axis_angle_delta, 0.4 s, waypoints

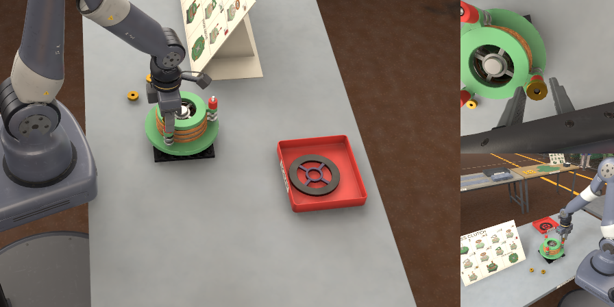R 362 -21 944, 1 -1 -100, -23 -97 1, 38. Base. Camera -95 -1137 2277, 31 56 -77, 90 -44 5

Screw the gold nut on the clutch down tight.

position: 0.0 0.0 0.0; rotation: -0.01 0.01 1.00 50.5
base: 0.1 -0.1 0.0
